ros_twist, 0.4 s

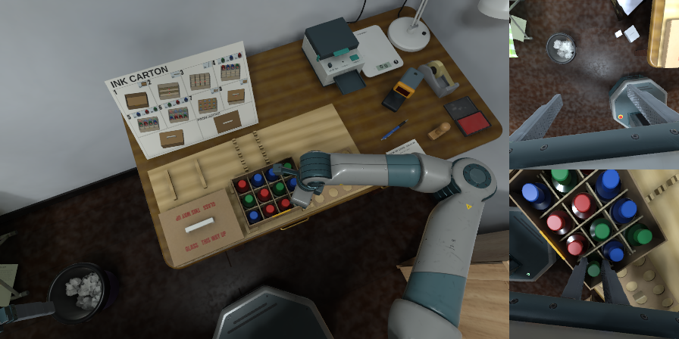R 488 -327 77, 0 0 -100, 63 -78 0, 28. L 498 392 300, 0 0 -100, 0 -100 0, 128. Base. Camera 358 -89 993, 28 -16 -95, -48 -88 1

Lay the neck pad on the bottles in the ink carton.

right_twist: {linear: {x: 0.001, y: -0.023, z: 0.100}, angular: {x: 0.00, y: 0.00, z: 0.22}}
right_gripper: {position: 0.033}
left_twist: {linear: {x: 0.000, y: 0.001, z: 0.000}, angular: {x: 0.00, y: 0.00, z: 0.00}}
left_gripper: {position: 0.128}
cmd_vel: {linear: {x: 0.000, y: 0.000}, angular: {z: 0.000}}
